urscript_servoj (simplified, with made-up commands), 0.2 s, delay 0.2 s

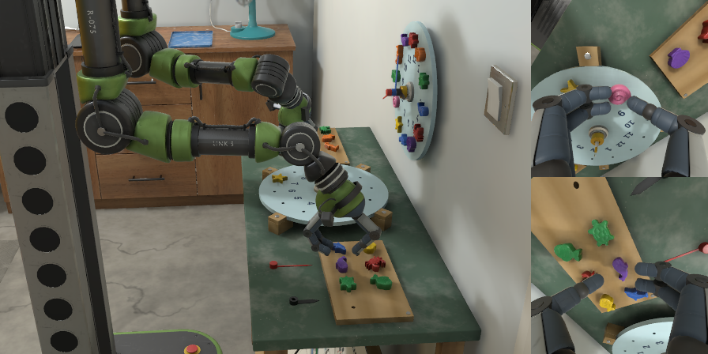R joints 6 -8 97 -15 -47 -158, 488 -291 50, 7 -3 -100, -92 38 -7, 38, tips 0 -28 129, 12 27 131, -12 27 131. L joints -29 -7 100 -42 -78 -109, 445 113 79, 6 5 -100, 77 63 7, 19, tips 0 18 130, 12 -18 131, -12 -18 131. Torso joints 746. Base. Camera 277 -1315 728, 6 89 -44, 100 -7 -1
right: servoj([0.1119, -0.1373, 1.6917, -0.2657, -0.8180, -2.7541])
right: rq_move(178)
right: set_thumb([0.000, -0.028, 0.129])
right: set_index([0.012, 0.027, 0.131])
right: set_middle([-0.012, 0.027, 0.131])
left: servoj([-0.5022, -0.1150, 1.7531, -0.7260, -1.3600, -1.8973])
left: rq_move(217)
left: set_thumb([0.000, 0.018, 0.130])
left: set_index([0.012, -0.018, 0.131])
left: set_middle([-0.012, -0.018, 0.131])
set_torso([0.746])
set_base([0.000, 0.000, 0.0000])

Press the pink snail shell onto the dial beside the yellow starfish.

right: servoj([0.1111, -0.1379, 1.6924, -0.2672, -0.8179, -2.7529])
right: set_thumb([0.000, -0.029, 0.129])
left: servoj([-0.5440, -0.0994, 1.7149, -0.7311, -1.3710, -1.8513])
left: rq_move(247)
left: set_thumb([0.000, 0.009, 0.125])
left: set_index([0.012, -0.011, 0.128])
left: set_middle([-0.012, -0.011, 0.128])
